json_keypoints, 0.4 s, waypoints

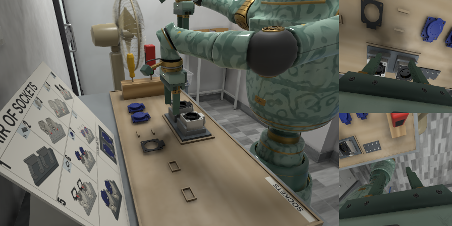R 347 -308 1121, 0 0 -100, 0 -100 0, 54. L 498 -3 937, 0 -2 -100, 0 -100 2, 72. Base. Camera 699 623 1236, -26 -86 -44, -95 30 -2
{"right": {"points": [347.4, -308.4, 1240.9, 347.2, -271.4, 1120.9, 347.3, -345.4, 1120.9]}, "left": {"points": [498.8, -0.6, 1056.6, 498.3, -49.1, 937.6, 498.3, 42.8, 935.7]}, "base": [0.0, 0.0, 0.000]}

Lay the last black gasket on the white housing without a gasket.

{"right": {"points": [347.0, -308.7, 1240.9, 346.8, -271.8, 1120.9, 346.9, -345.7, 1120.9]}, "left": {"points": [589.3, 80.8, 1039.5, 589.3, 33.0, 920.2, 588.6, 125.0, 918.9]}}
